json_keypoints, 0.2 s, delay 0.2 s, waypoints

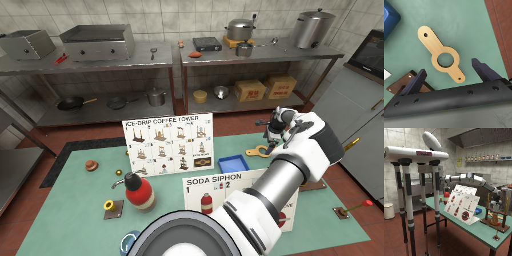R 699 -486 828, 0 -2 -100, 93 -36 1, 110. Base. Head -7 46. Camera 250 -10 1476, 69 -8 -72, -12 -99 0
{"arm": {"points": [698.6, -483.3, 947.5, 638.4, -462.8, 826.8, 759.9, -508.9, 828.3]}, "base": [0.0, 0.0, 0.000], "head": [-0.122, 0.799]}

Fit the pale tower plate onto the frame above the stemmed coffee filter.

{"arm": {"points": [690.4, -481.5, 904.6, 630.5, -458.7, 784.0, 751.6, -505.9, 785.1]}, "base": [-0.5, -0.3, 0.000], "head": [-0.124, 0.798]}
